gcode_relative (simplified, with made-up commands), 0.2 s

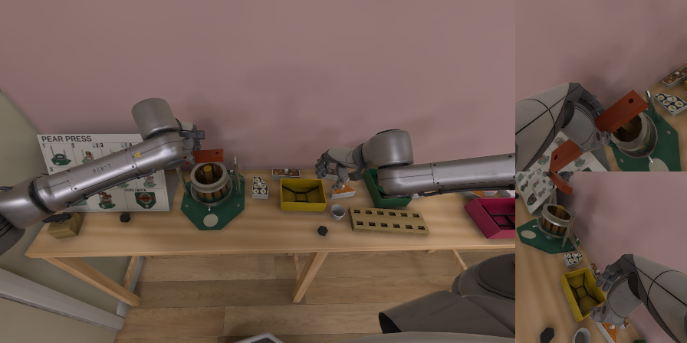R 508 -351 1056, -1 0 -100, 96 28 -1, 39, tips 14 23 134, 25 78 136, 7 78 135, -11 79 131. L 666 37 1111, -1 0 -100, -97 25 1, 29, tips 15 -29 134, 25 -74 135, 6 -74 135, -11 -74 131. Base. Head -15 48. Camera 133 -23 1598, 64 -17 -75, -26 -97 0

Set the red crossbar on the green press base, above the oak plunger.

T1 G91 G1 X0.0 Y0.0 Z0.0 A0.0 B0.0 C0.0 S39.2
T2 G91 G1 X12.8 Y-33.7 Z-1.1 A0.0 B0.1 C0.4 S14.6
